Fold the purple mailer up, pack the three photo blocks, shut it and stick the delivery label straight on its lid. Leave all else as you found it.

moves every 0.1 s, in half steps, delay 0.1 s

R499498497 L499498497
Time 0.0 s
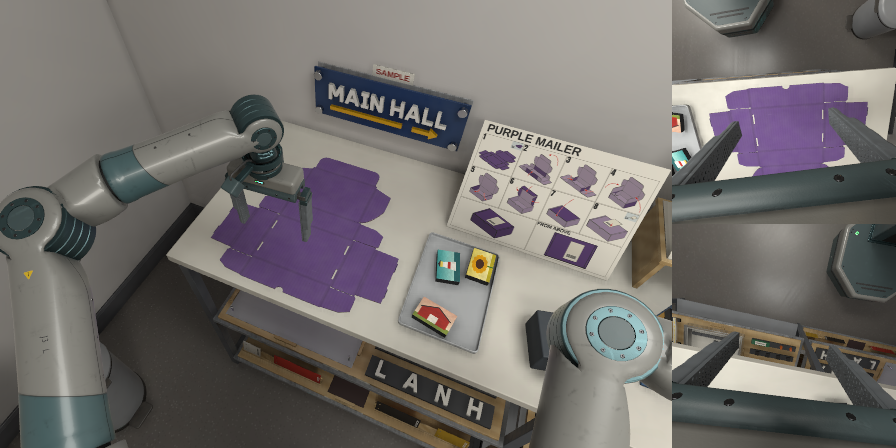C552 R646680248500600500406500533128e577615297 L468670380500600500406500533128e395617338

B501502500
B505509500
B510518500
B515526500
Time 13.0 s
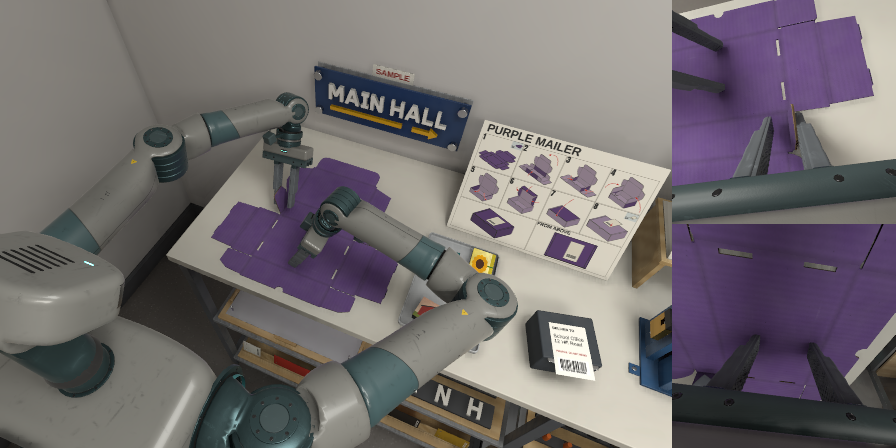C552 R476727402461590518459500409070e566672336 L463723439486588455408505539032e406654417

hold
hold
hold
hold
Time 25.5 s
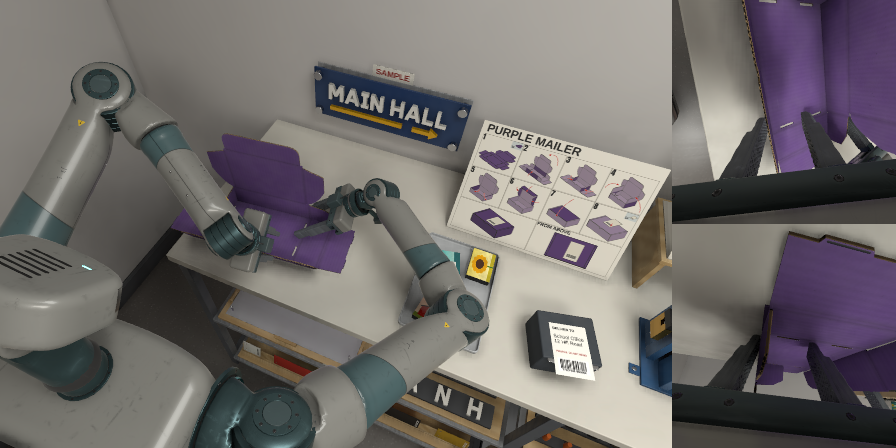C552 R475726426423562515480498402069e559690338 L460711398516584552525445580050e394615414

L515508553519500495500
L515520555514500497500
L515534555
L513540553503500499500
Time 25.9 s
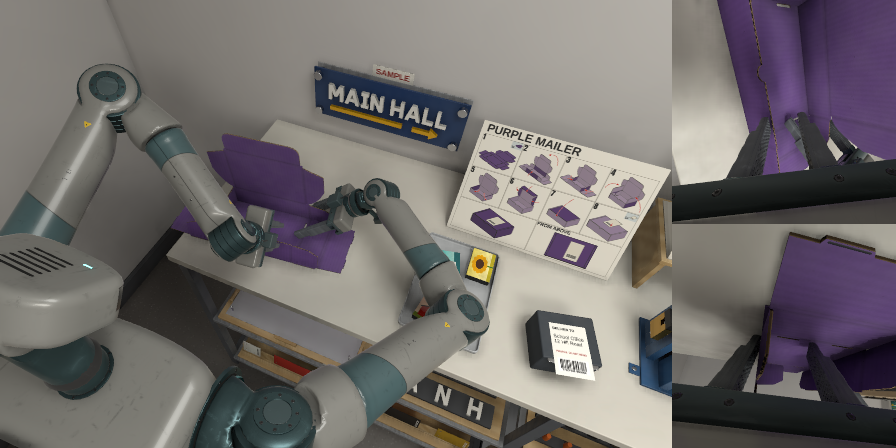C552 R475726426423562514480498402068e559690338 L463712407518578560523437574041e395616413

L511542548498500499500e490530513
L508544535493500502500
L505546526490498503500
L504548523493498502500
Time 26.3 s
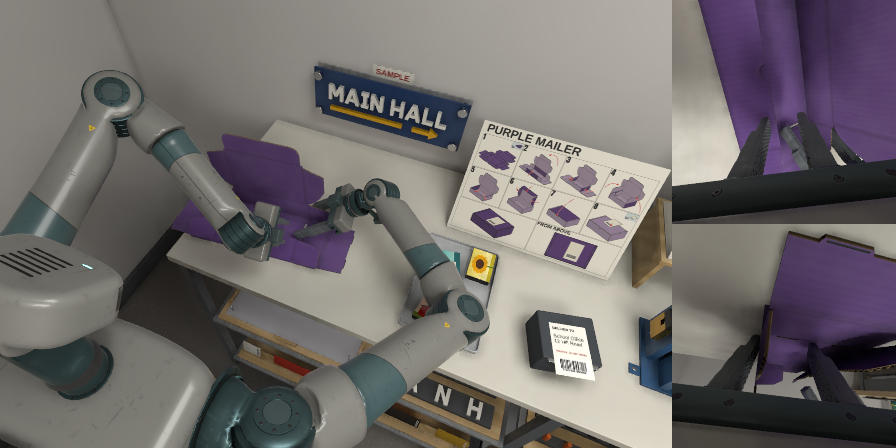C552 R475726425423562515480498402070e559690338 L465717413518579558524439576039e394620415

L503546520
hold
hold
hold
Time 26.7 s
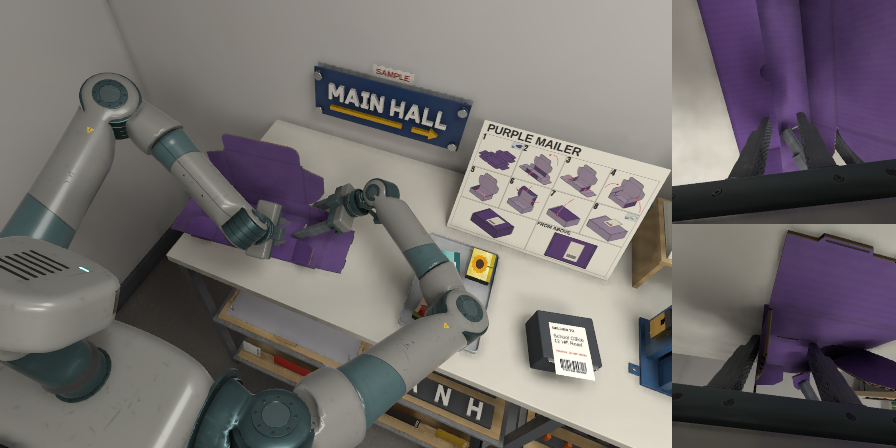C552 R475726425423563515480498402069e559690338 L465719414517581556524441577038e393622416

hold
hold
hold
hold
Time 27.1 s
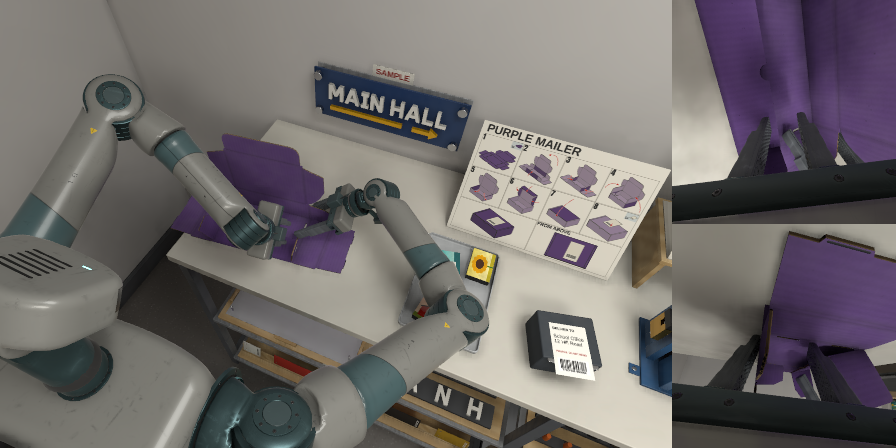C552 R475726426423562515480498402069e559690338 L466721415517581556524441578039e393623417

hold
hold
L483492484494496493491
L464462462488492487461
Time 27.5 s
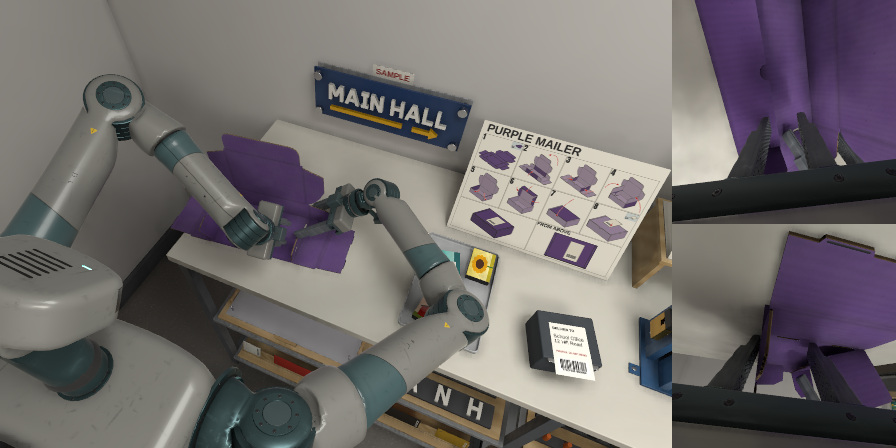C552 R475726426423562514480498402069e559690338 L466721414517581556524442578038e393623417

L443442449480488481500
L431442440471486482500e394466507
L418468442455484484500
L412492446442484488500
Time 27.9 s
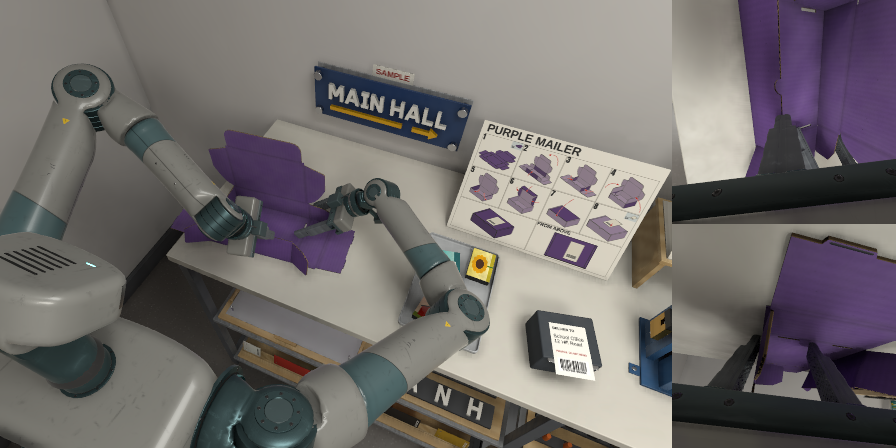C552 R475726426423562514480498402069e559690338 L456713405522587545512452587000e380619418

L408506450435484489500
L404512455433484489500
L399516468438480488500
L394520484445474491500
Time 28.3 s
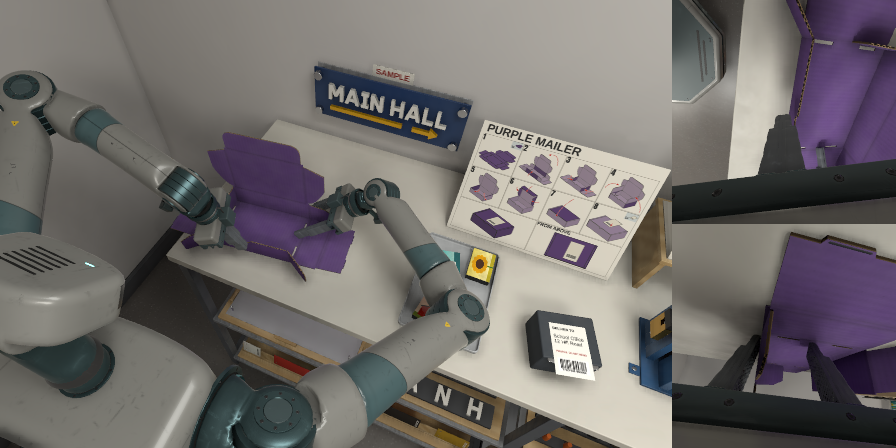C552 R475726426423562514480498402068e559690338 L439714397525596511501488599000e351624420

L392522502454472492500e340556458
L391524515459470495500
L392526522463470496500
L395526525465468497500
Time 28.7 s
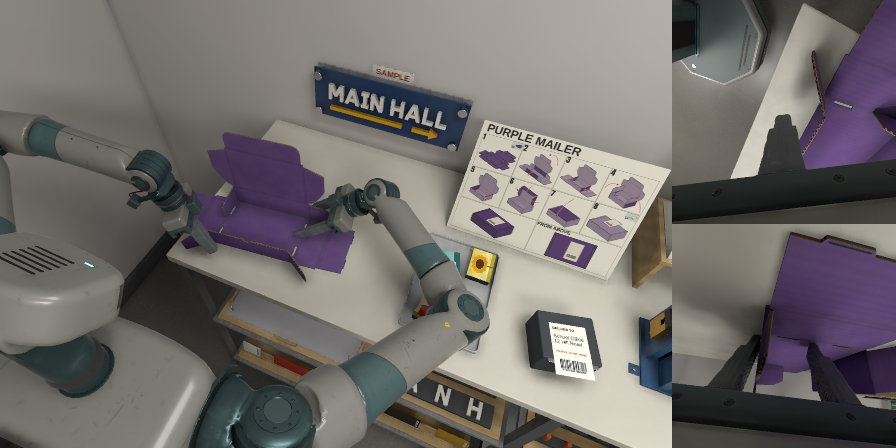C552 R475726426423562514480498402069e559690337 L420718398530595489483517597000e320634413

L414520543470464499500
L437512561477460499500
L467504571483460500500
L489502571487462501500e495500496
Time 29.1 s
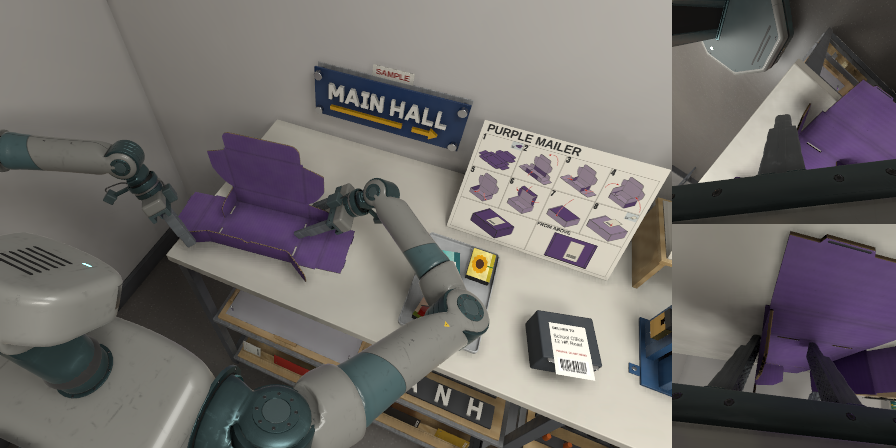C552 R475726426423562514480498402069e559690337 L405721407536591479462535586000e301643403

L514500568490464503500
L535500563491466501500
L553500551491468501500
L565500537489468500500
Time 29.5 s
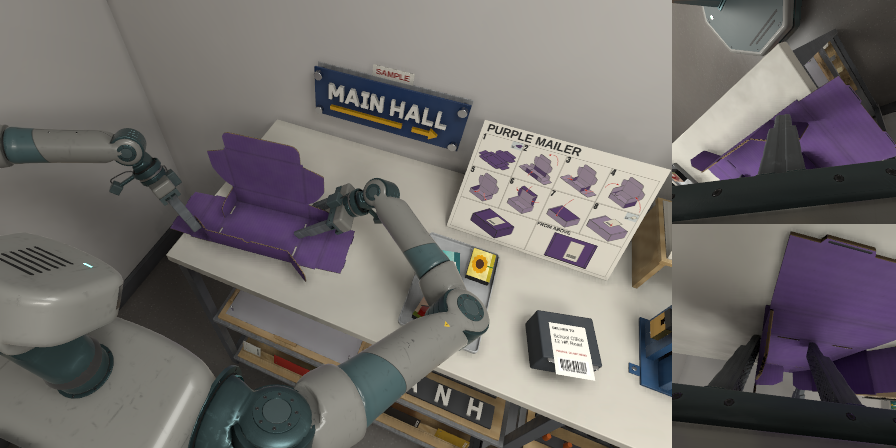C552 R475726426423562514480498402068e559690338 L408721419540590481444540572000e302643403

L569498517489466500500
L567498499490466498500
L559498482490466498500e533492520
L546500475488468497500e529488514
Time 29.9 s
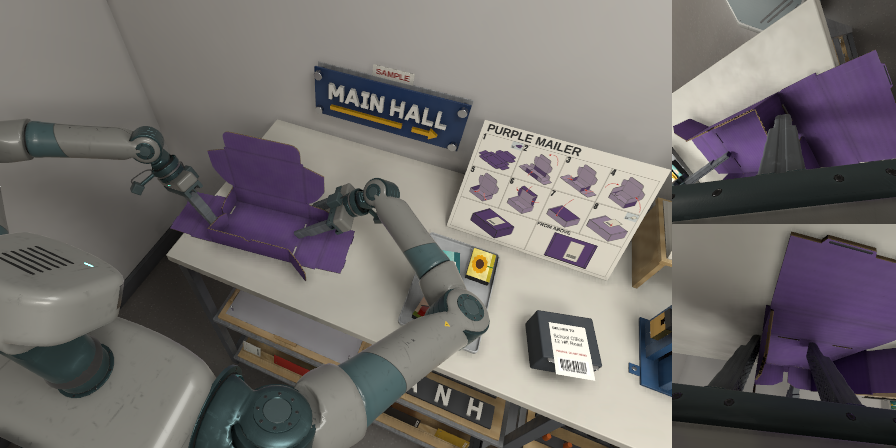C552 R475726426423562514481498402068e559690338 L420721421543588483430545556000e310642409

Re497504501 L530498480488468497500e513490505
L513500488488470497500
L504500495492480499500
hold
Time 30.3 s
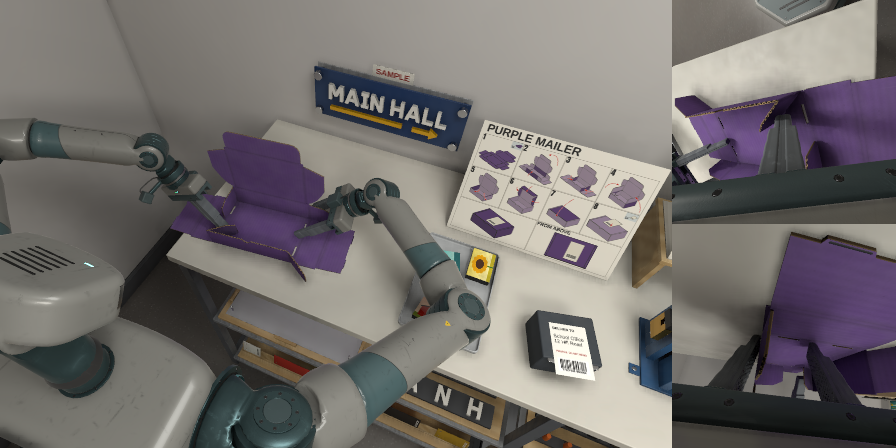C552 R475726426423562514481498402068e560689338 L425721418547587486422549538000e313640410

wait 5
L501500498
hold
hold
L488466515493490497500
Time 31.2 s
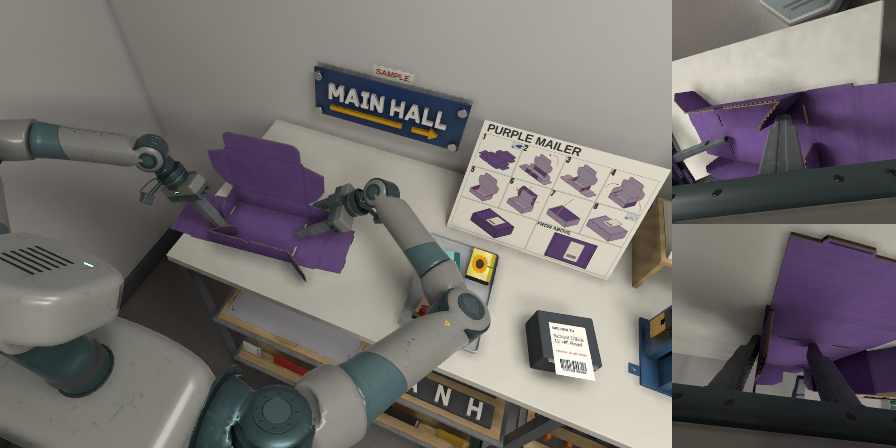C552 R475726426423562514481498402068e560689338 L425721418548587486421550536000e313640410

L472434532487480495500
L445432547487482490500
L422456549488490487500
L405484550491496484500e424536448
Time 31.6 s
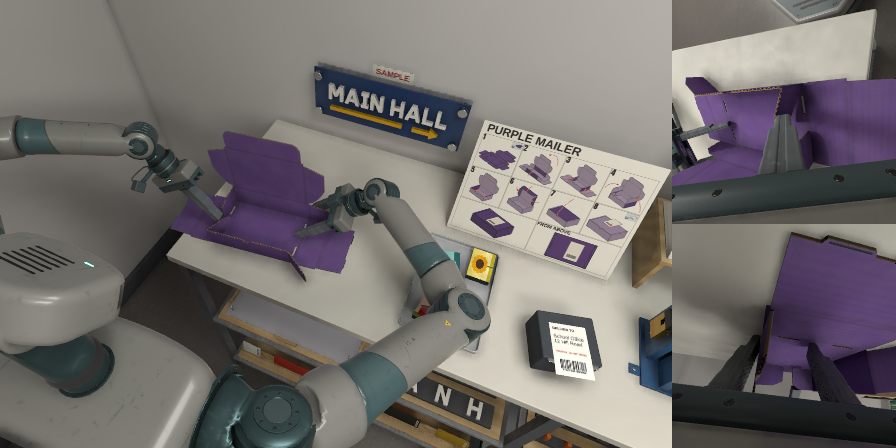C552 R475726426423562514481498402069e560689338 L421713423551584485420554526000e307640406

L398498550494500483500e425534444
L400516546496500483500
L403536543496500483500
L411556540495500485500
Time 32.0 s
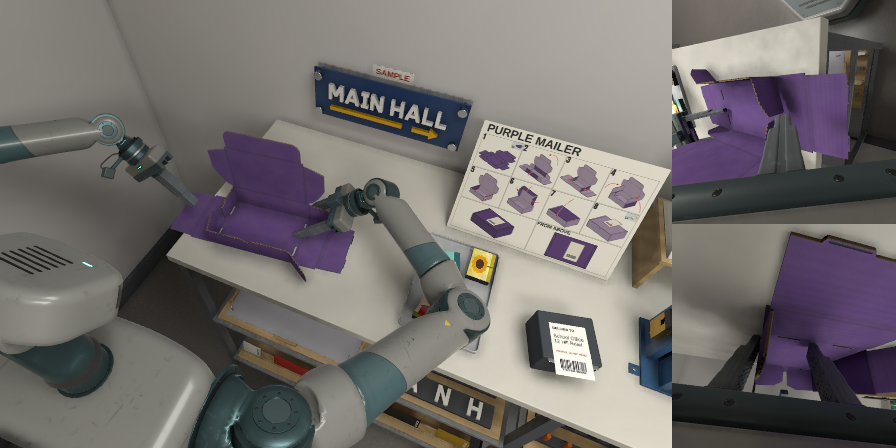C552 R475726426423562514481498402069e560689338 L403712432560578482426563523000e293646397

L421570537496500488500
L441586528497500490500
L461592517e503532503
L482568508499500497500
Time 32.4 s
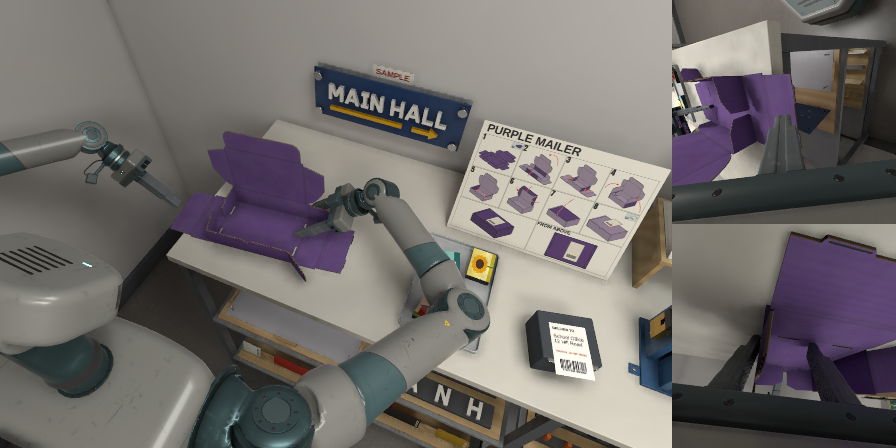C552 R475726426423562514481498402068e560689338 L388723439567572480432570521000e288654392

hold
L500508500
hold
hold
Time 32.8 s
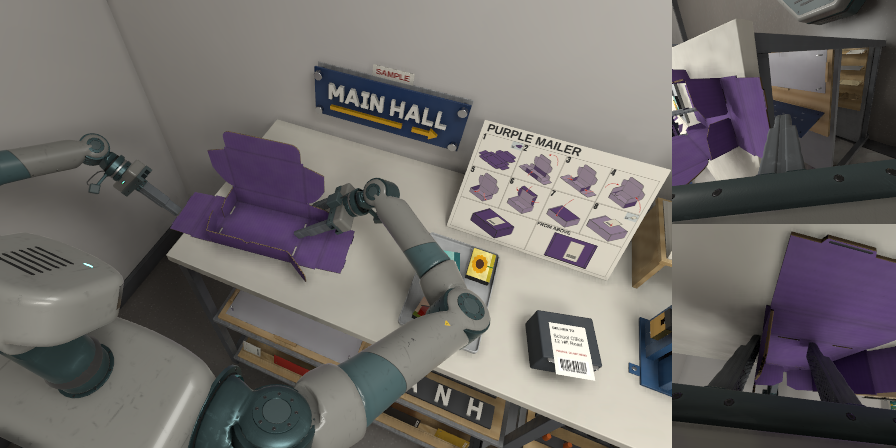C552 R475726426423562514481498402068e560689338 L386732440568570479433571520000e288657393

L527498496
L550492492
L556478490
L540462490
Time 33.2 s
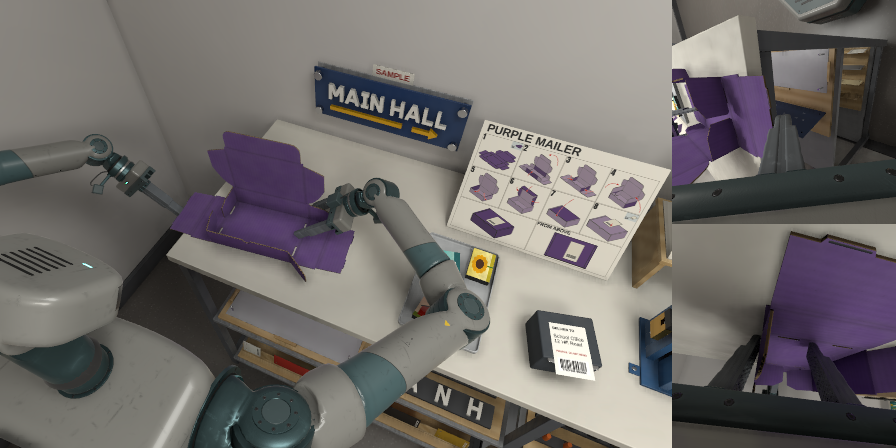C552 R475726426423562514481498402068e560689338 L390732440568571479432571520000e290657394

L541448488
L534446490
L527444491
L525444491
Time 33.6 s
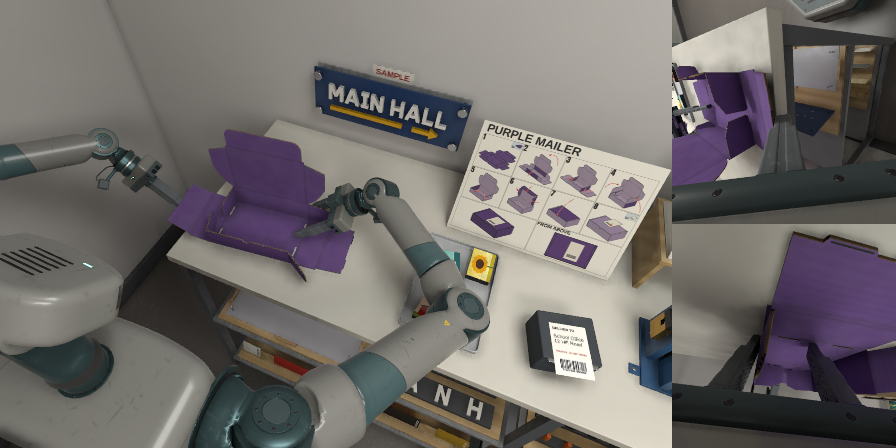C552 R475726426423562514481498402068e560689338 L396725439567571479432571520000e291655395

L532444489e510474508
L539442488
L549444485
L554450483500500500510
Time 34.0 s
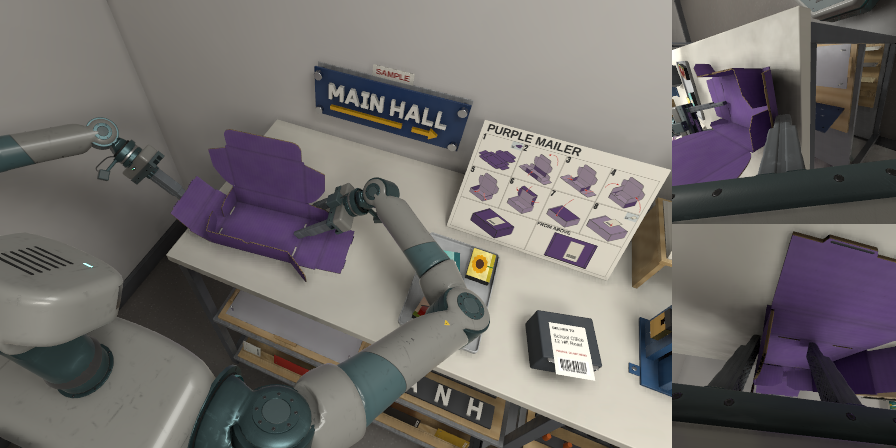C552 R475726426423562514481498402068e560689338 L401715437568571479432571520000e292650396

L559460482500500500507
L559470482500500500513
L554484483
L550496483501500498524e528490522
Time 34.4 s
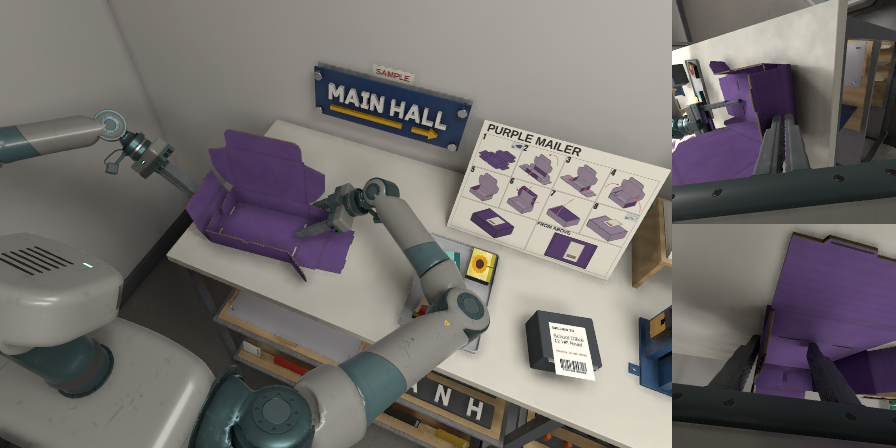C552 R475726426423562514481498402068e560689338 L411707434567571479432570521018e296647400

L545512484
L542522487
L528520490
L513512494
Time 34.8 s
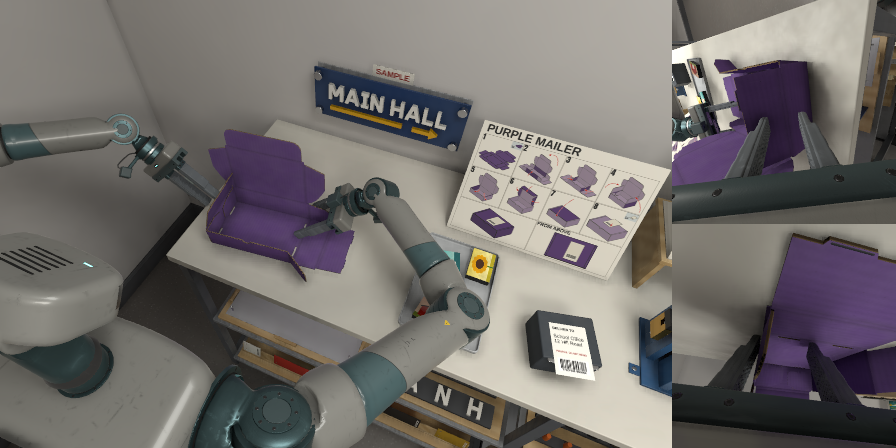C552 R475726426423562514481498402069e560689338 L419708431568571480433571521043e301646403

hold
hold
hold
L510510496503502514500
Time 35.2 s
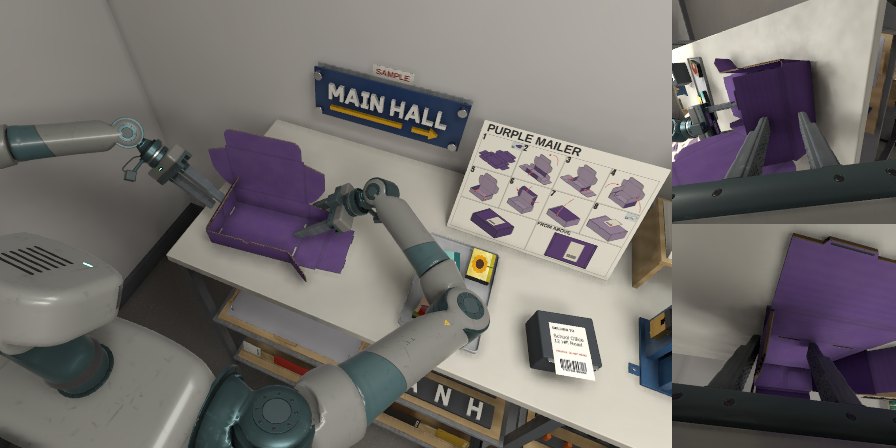C552 R475726426423562514481498402069e559689338 L421709431568570480433571521043e302646404

L517516494507502526500
L520522493512502541500
L515524495516500552500e591422542
L508524497518500559500e606412542
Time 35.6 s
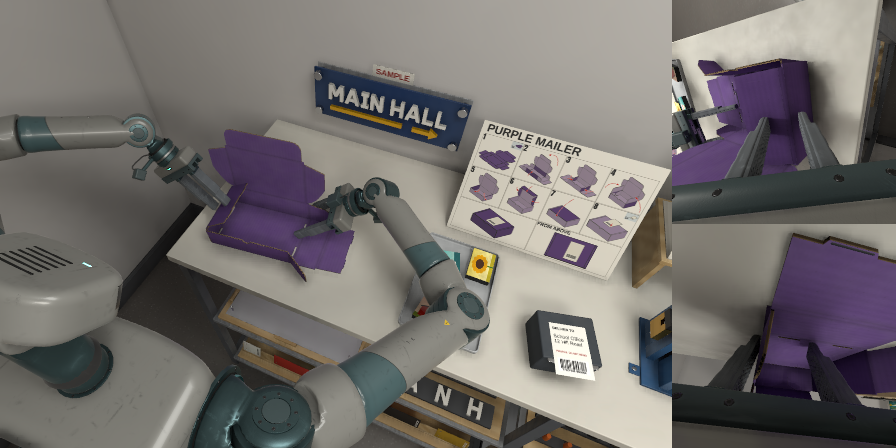C552 R475726426423562514481498402068e560689338 L424712430556581483422558524043e308641408

L503524499518500559497e618414538
L498524499518500559500e625420532
L495526502516500556496e629432528
L496528500516500552500
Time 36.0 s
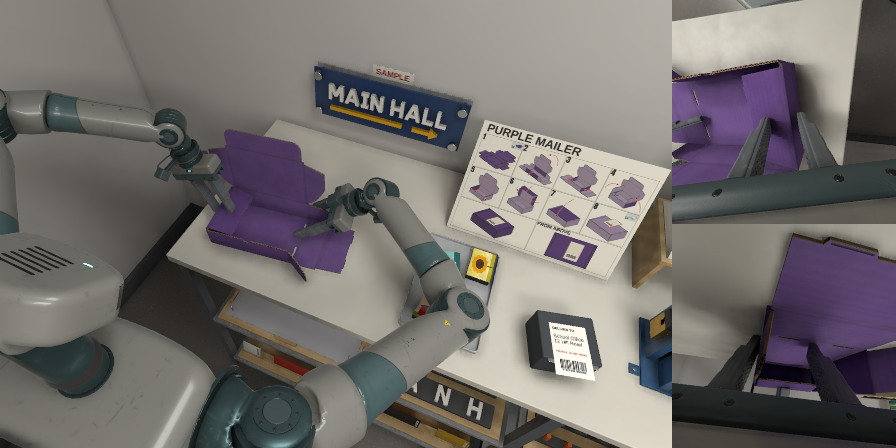C552 R475726426423562514481498402068e559689338 L425716430524597493407525528036e327626414

L497532501513500542497
L501538498509500527500
L500540500
L496532499
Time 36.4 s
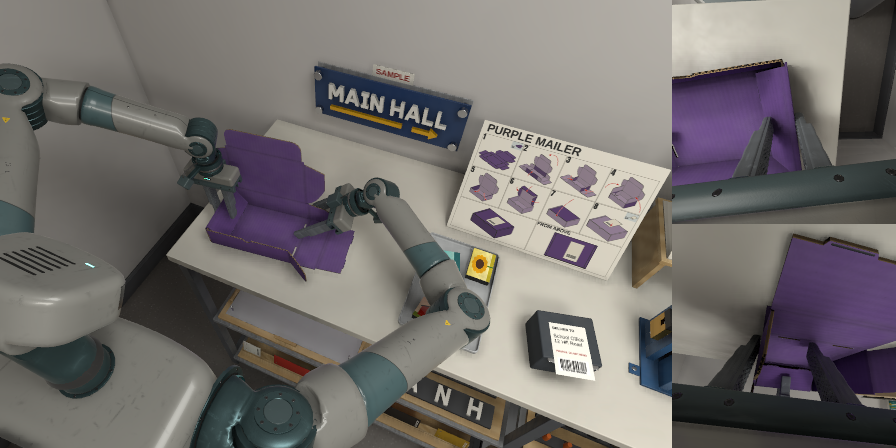C552 R475726426423562514481498402069e559689338 L425721430501600500404501529033e346619417

L493520502499500502497
L488506502
L488498504500500500490
L488494504
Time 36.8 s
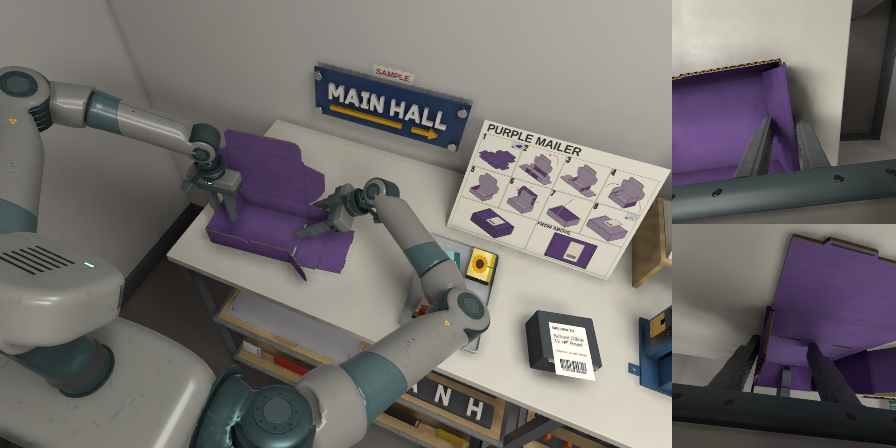C552 R475726426423562514481498402068e559689338 L424724430500600500404500529025e348621418

L490492503502500501490
L490492503501500503490
L495496502501500503490
L495496502501502503491
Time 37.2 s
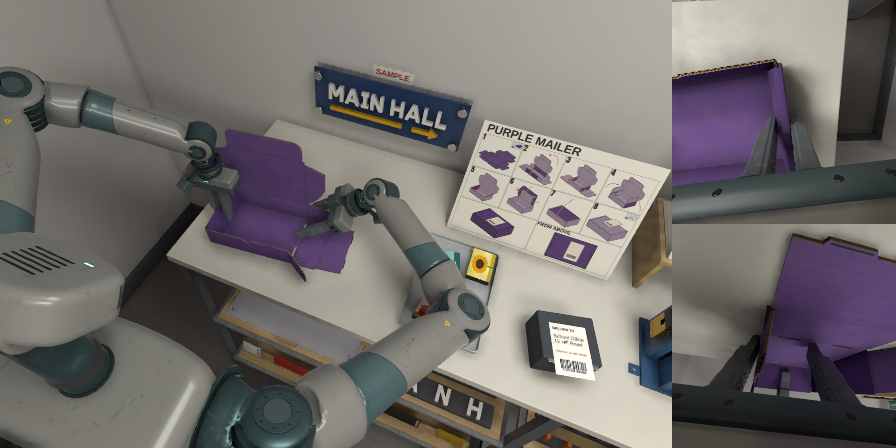C552 R475726425423562514481498402068e560689338 L423723430501600499404501529017e346621418

L497498501501502503492
hold
L503498499502500501496
hold
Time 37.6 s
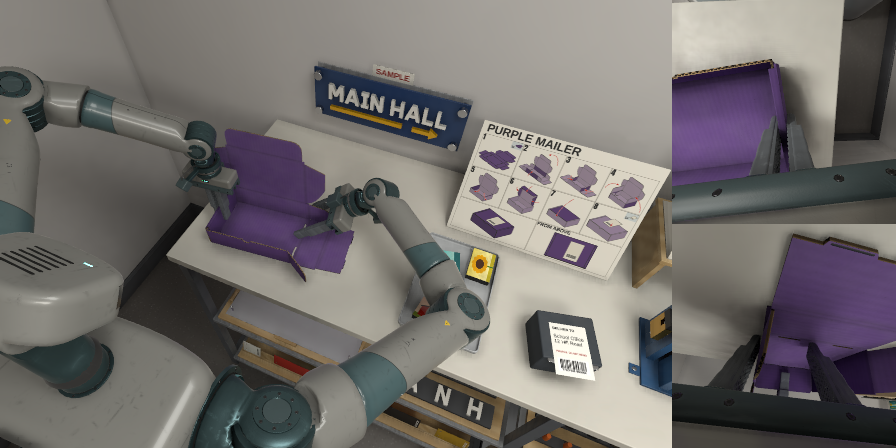C552 R475726425423562514481498402068e560689338 L422723430500600500404500529009e346620418

hold
hold
L504506500
L504514500
L504520500e511508504
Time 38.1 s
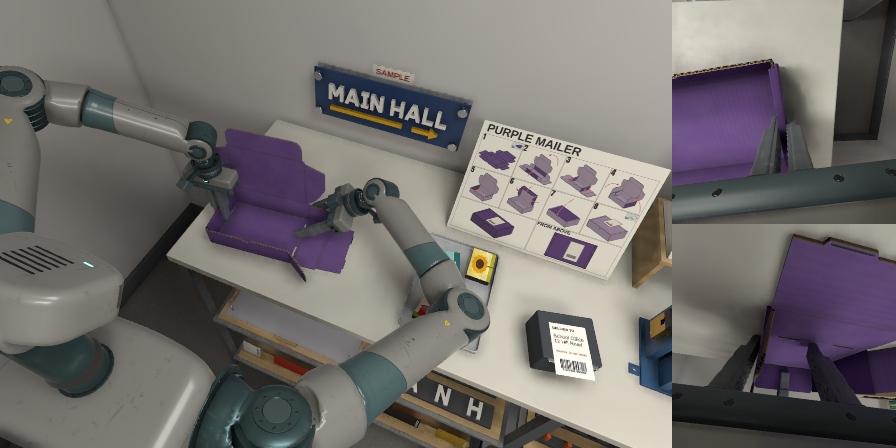C552 R475726425423562514481498402069e560689338 L422723430499600500404500529009e346620418

L504526500
L504532500
L503536499500500500504
L503534499498502499500
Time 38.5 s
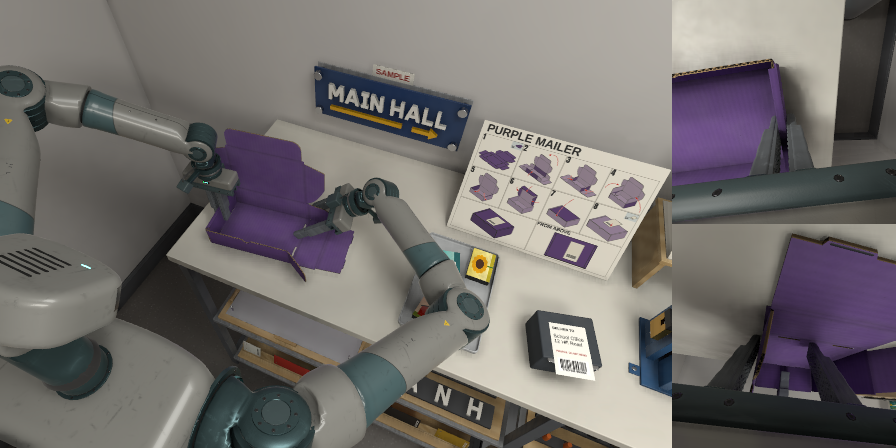C552 R475726425423563514481498402069e559689338 L422724430500600501404499529010e347620418

hold
hold
L503522497
hold
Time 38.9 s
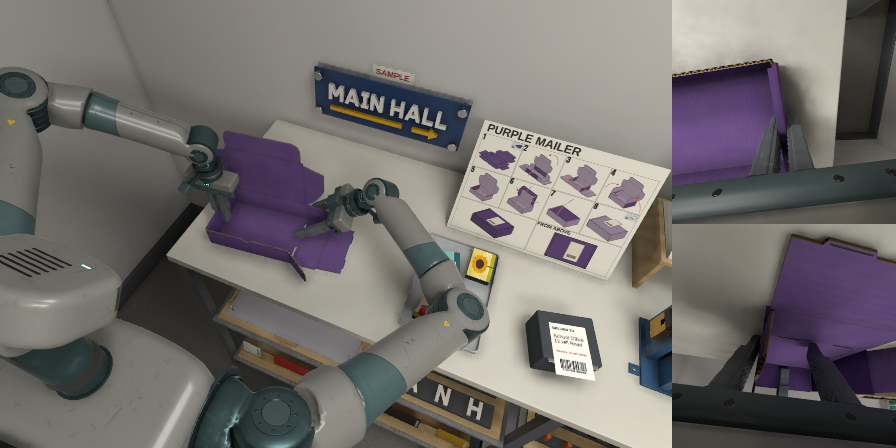C552 R475726425423562514481498402068e559689338 L422726431500600501404499529009e347621418

hold
hold
R500510494502498494518 L503510497
R512492492500500494500 L503502497
R550478488492514493500 L503500497
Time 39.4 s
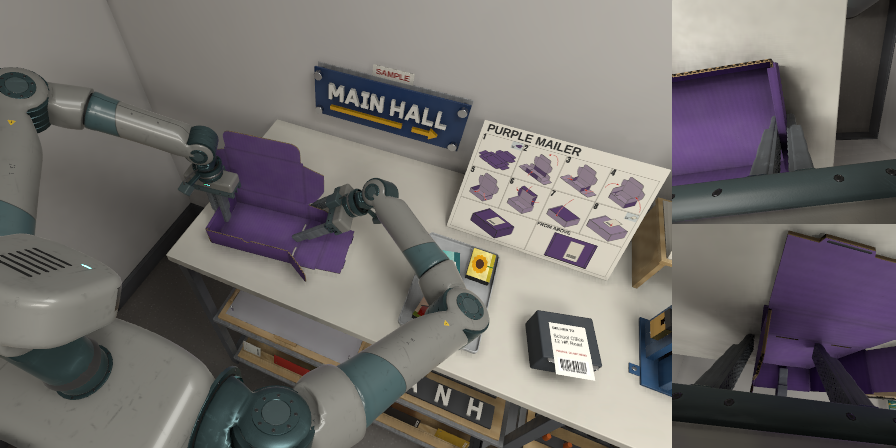C552 R474726425423563513482497402086e559689338 L422726431500600501404499529009e347621418

R590466480481530494500
R616460473473540498500e557452437
R619464472466544499460e552448439
R607474485459550501460e536456458
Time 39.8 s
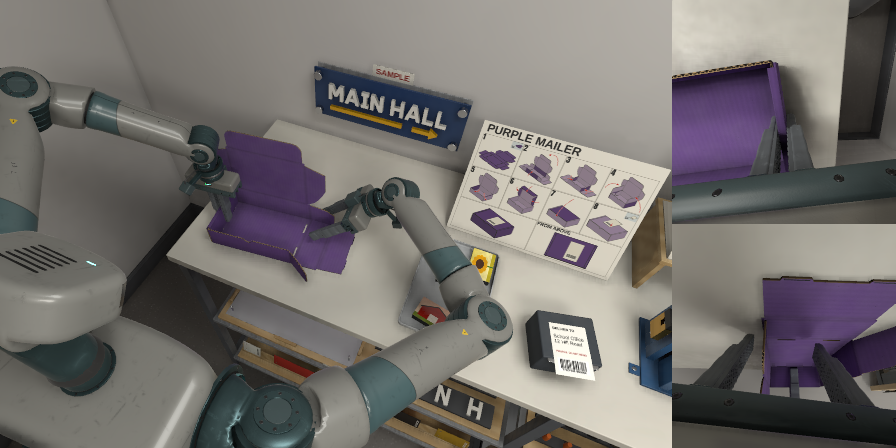C552 R491721421428567518464486408086e567683330 L423726431500600500404500529009e347621418

R588484501450556502460e520460482
R565494521443560503460
R542502536439564506460
R516506547438564510460
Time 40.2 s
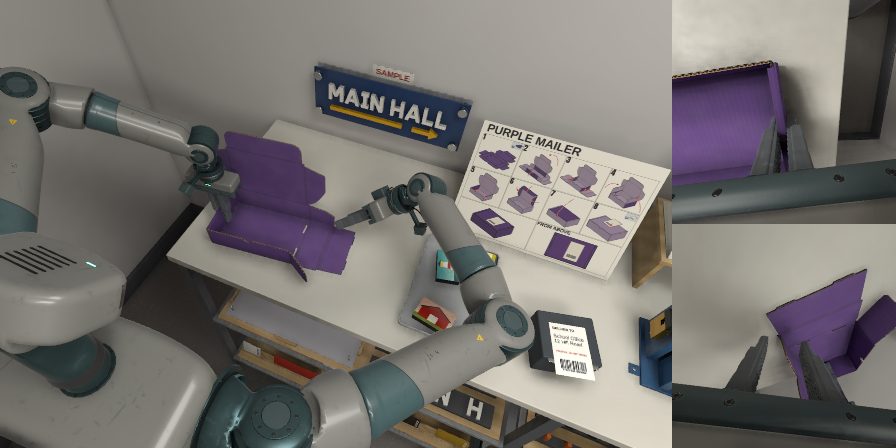C552 R506718422433572521436459435046e572675325 L423726430500600500404500530009e347621418

R494508553439566512500
R473508556440568515500
R457506554443566514465e462482562
R437506535450558512500
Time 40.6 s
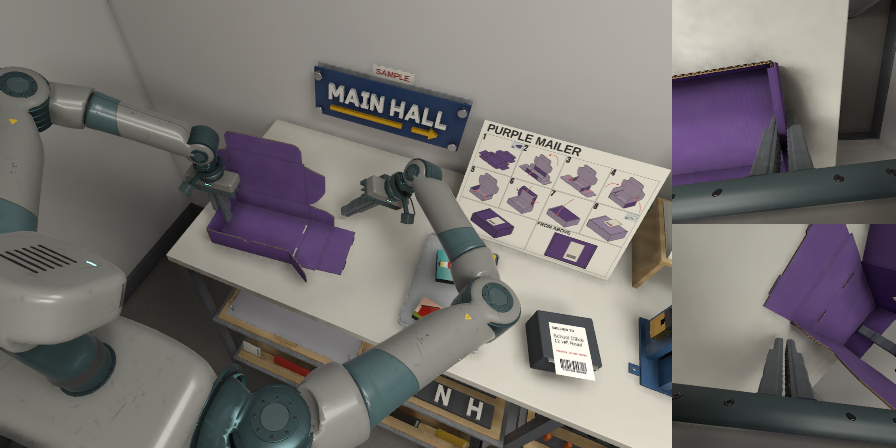C552 R505720432435574520424437487002e567672334 L423726430500600500405500530009e347621418

R425504511461548510500
R441504476476530507500
R468500451
R478498437
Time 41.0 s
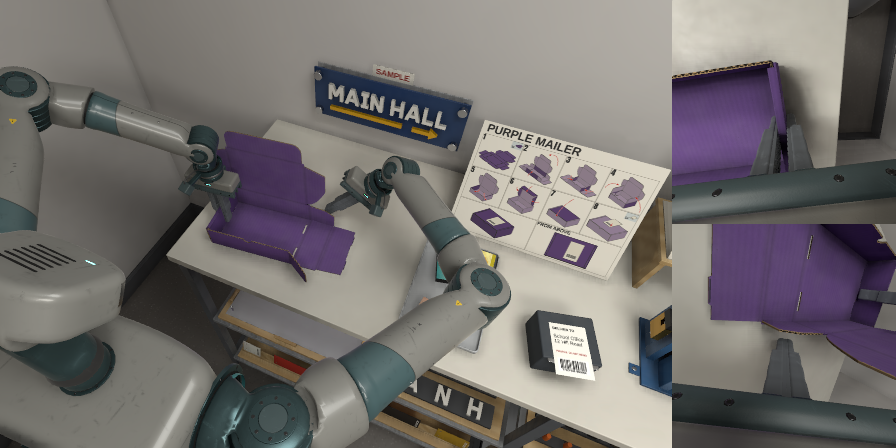C552 R494721433436574520429433521000e564670340 L423726431500600500405500530009e347621418

R466500435501500498500
R447500444506504485500e516476481
R432500460513508473500
R428498480517510464500
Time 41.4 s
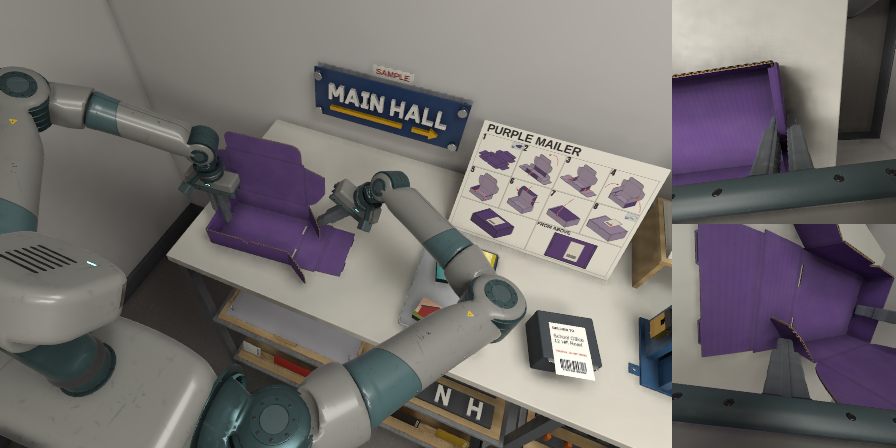C552 R487721423441577523426437522000e569669333 L423726430500600500405500531009e347621418

R430498498518508460500
R440498517514508458500
R448498529513508458500
R460496542510510459500
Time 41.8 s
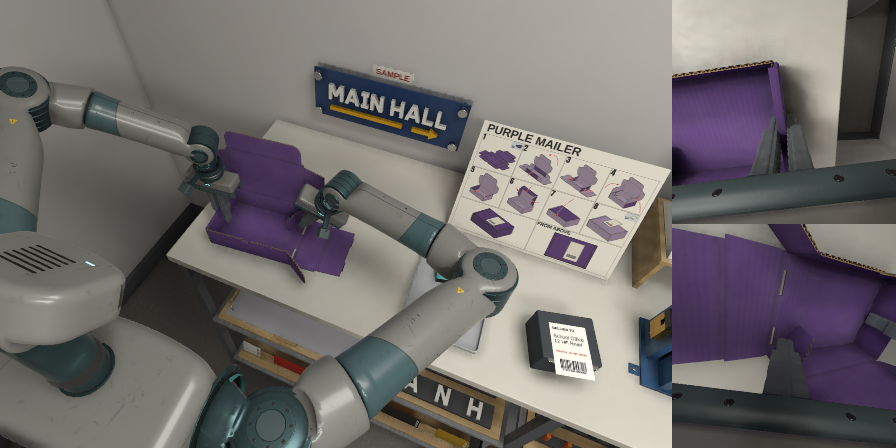C552 R475721423463587534413455521000e564659341 L423726430500600500405500530009e347621418

R472496549507510460500
R484496539505508472500
R494498521502504484500
hold
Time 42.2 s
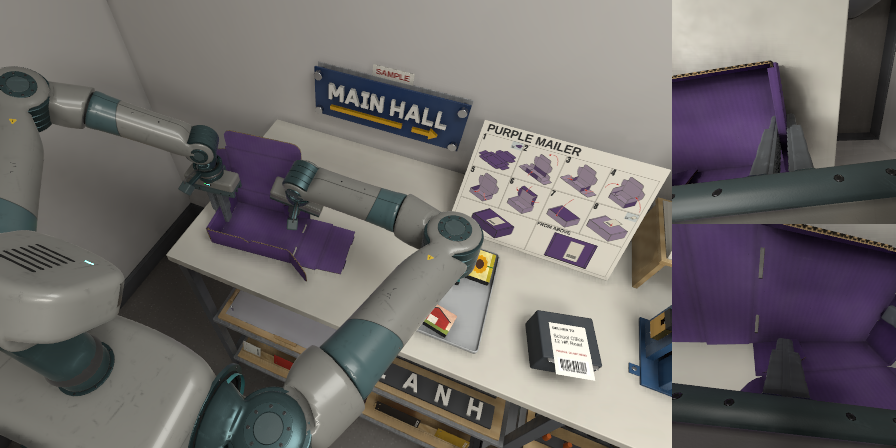C552 R470721431485591539407474525000e551652356 L423726431500600500404500529009e347621418

R504498501501500498500
hold
hold
hold
R505492455493496512500e531502471 Le504502501
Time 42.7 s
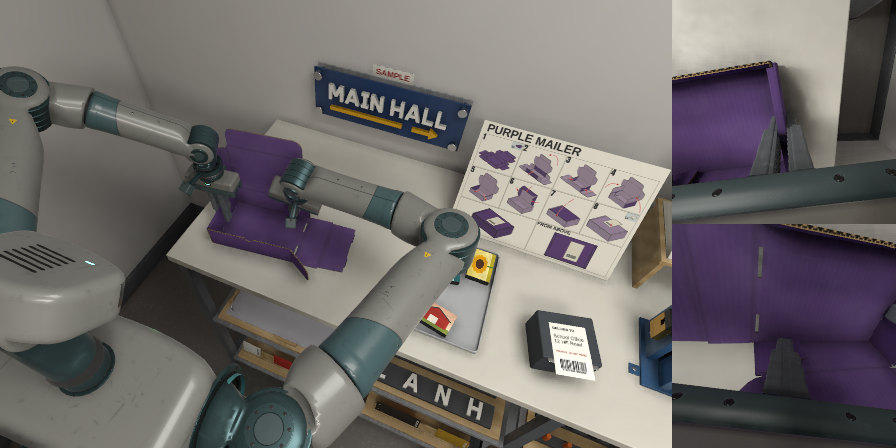C552 R471721431486591539406475525000e550651357 L423726431500600500404500528009e347621418

R516484412483494526500e564508435
R542478390479492532500e589514406
R563478390479492532500e593518391
R569486392478492528500e586516388
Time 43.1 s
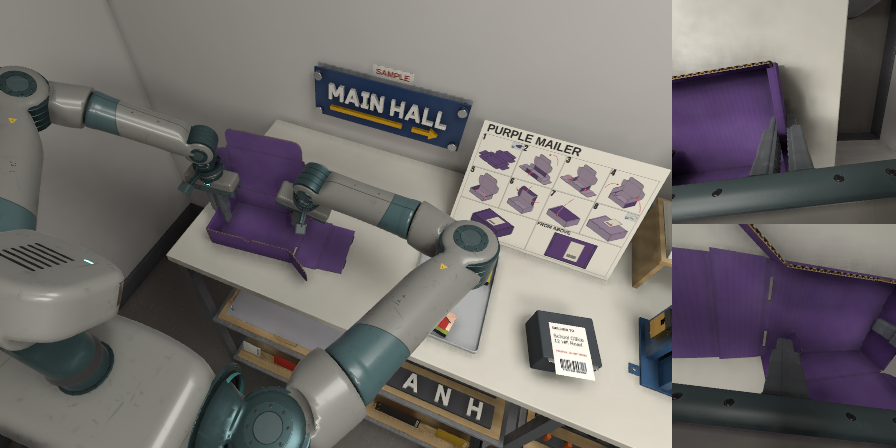C552 R474719420475591532409466524000e559652348 L423726431500600500404500529009e347620418

R562492387479494522500
R548500379479494515500
R535504374478494511500
R521508371480494507500
